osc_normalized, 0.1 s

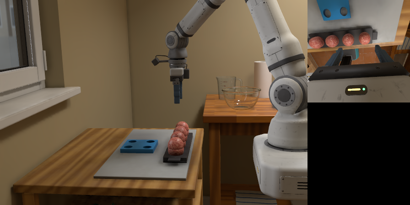R 441 -265 187, 1 0 -100, 1 -100 0, 90. Base. Camera 267 1190 440, 18 -97 -18, -98 -18 -4

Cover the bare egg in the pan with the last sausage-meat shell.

[0.005, 0.016, 0.030, 0.000, 0.000, 0.000, -0.64, 0.000, 0.000, 0.000]
